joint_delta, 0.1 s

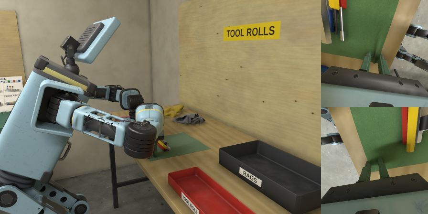R joints 101 53 -77 124 78 -93 -21, 423 -223 13, 1 1 -100, 100 0 1, 22. L joints 109 13 -87 105 79 -93 0, 423 -8 13, 0 0 -100, -100 1 0, 21. Torso joints 346. Base. Camera 51 -1236 501, 37 90 -24, 92 -39 -2

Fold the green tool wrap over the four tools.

R499498499492498502493494 L498500499492497503492495 B500500500
